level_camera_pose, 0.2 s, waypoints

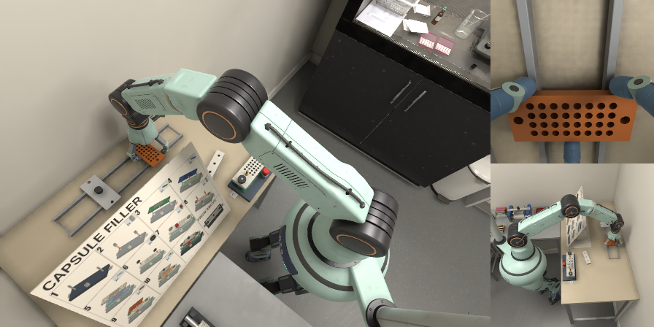R -235 783 461, 0 100 0, 40 0 -92, 78, tips 0 -46 146, 41 23 147, -41 24 147. Base. Camera 812, 11 87 47, 99 -13 0
R441696365500600500540500408078t500500500i500500500m500500500 B500500500

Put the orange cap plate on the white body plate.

R441696365500600500540500408059t500502500i497498500m503498500
